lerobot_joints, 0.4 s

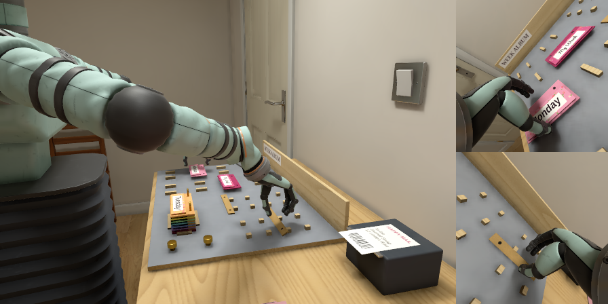R joints 60 54 -74 88 54 -63 90, 572 -241 51, 0 0 -100, 99 -11 0, 28, tips 13 19 104, 20 59 105, 5 60 105. L joints 52 65 -74 114 46 -64 92, 467 226 54, 0 0 -100, -99 11 0, 67, tips 13 1 104, 18 -79 106, 4 -79 105. Torso joints 292. Base. Camera 271 -861 392, 27 92 -27, 96 -29 -4
{"right_j1.pos": 59.9, "right_j2.pos": 53.7, "right_j3.pos": -73.9, "right_j4.pos": 88.4, "right_j5.pos": 54.2, "right_j6.pos": -63.0, "right_j7.pos": 89.9, "right_grip.pos": 34, "right_thumb_x.pos": 12.5, "right_thumb_y.pos": 19.1, "right_thumb_z.pos": 104.3, "right_index_x.pos": 19.8, "right_index_y.pos": 59.2, "right_index_z.pos": 105.4, "right_middle_x.pos": 5.5, "right_middle_y.pos": 59.6, "right_middle_z.pos": 105.0, "left_j1.pos": 51.8, "left_j2.pos": 65.2, "left_j3.pos": -73.7, "left_j4.pos": 113.7, "left_j5.pos": 45.6, "left_j6.pos": -63.7, "left_j7.pos": 91.6, "left_grip.pos": 83, "left_thumb_x.pos": 13.0, "left_thumb_y.pos": 0.7, "left_thumb_z.pos": 104.2, "left_index_x.pos": 17.8, "left_index_y.pos": -79.0, "left_index_z.pos": 105.5, "left_middle_x.pos": 3.5, "left_middle_y.pos": -78.8, "left_middle_z.pos": 105.1, "t1.pos": 292.0, "forward.pos": 0.0, "left.pos": 0.0, "turn_left.pos": 0.0}

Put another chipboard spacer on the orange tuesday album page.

{"right_j1.pos": 59.9, "right_j2.pos": 53.7, "right_j3.pos": -73.9, "right_j4.pos": 88.4, "right_j5.pos": 54.1, "right_j6.pos": -63.0, "right_j7.pos": 89.9, "right_grip.pos": 35, "right_thumb_x.pos": 12.7, "right_thumb_y.pos": 19.0, "right_thumb_z.pos": 104.3, "right_index_x.pos": 19.8, "right_index_y.pos": 59.4, "right_index_z.pos": 105.4, "right_middle_x.pos": 5.5, "right_middle_y.pos": 59.8, "right_middle_z.pos": 105.0, "left_j1.pos": 51.9, "left_j2.pos": 64.9, "left_j3.pos": -73.7, "left_j4.pos": 113.8, "left_j5.pos": 45.6, "left_j6.pos": -64.2, "left_j7.pos": 91.9, "left_grip.pos": 84, "left_thumb_x.pos": 13.0, "left_thumb_y.pos": 0.7, "left_thumb_z.pos": 104.2, "left_index_x.pos": 17.8, "left_index_y.pos": -79.6, "left_index_z.pos": 105.4, "left_middle_x.pos": 3.6, "left_middle_y.pos": -78.8, "left_middle_z.pos": 105.1, "t1.pos": 292.0, "forward.pos": 0.0, "left.pos": 0.2, "turn_left.pos": 0.0}
